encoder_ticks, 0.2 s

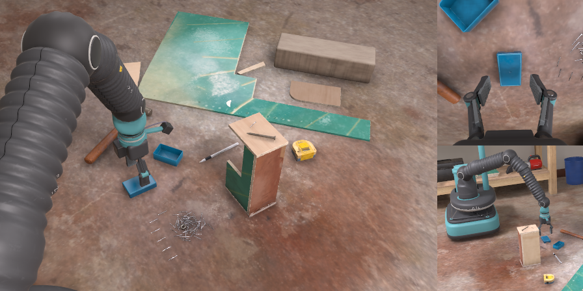R joints -51 66 82 -1 32 -129, 460 490 62, 0 0 -100, 0 -100 0, 69. Torso joints 7. Camera 188 -277 982, 39 58 -72, 84 -54 3
1469,2798,2984,2042,2410,583,69,7

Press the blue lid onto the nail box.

1469,2836,2962,2042,2392,584,69,7
